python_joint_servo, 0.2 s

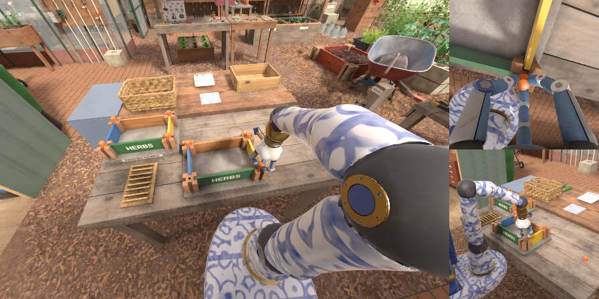R joints -10 -8 -17 131 0 53 91, 355 -34 124, 7 3 -100, -14 -99 -4, 17, tips 0 -18 146, 14 7 146, -14 8 146. Torso joints 482. Base. Camera 16 146 642, 64 -4 -77, -7 -100 0
arm.servo_j([-0.176, -0.140, -0.301, 2.282, 0.001, 0.932, 1.585])
arm.gripper.move(0.017)
arm.move_thumb(0.000, -0.018, 0.146)
arm.move_index(0.014, 0.007, 0.146)
arm.move_middle(-0.014, 0.008, 0.146)
torso.move(0.482)
base.move(0.000, 0.000, 0.000)

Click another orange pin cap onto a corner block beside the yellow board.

arm.servo_j([-0.175, -0.121, -0.304, 2.299, 0.008, 0.899, 1.577])
arm.gripper.move(0.002)
arm.move_thumb(0.000, 0.005, 0.134)
arm.move_index(-0.010, -0.010, 0.127)
arm.move_middle(0.012, -0.009, 0.127)
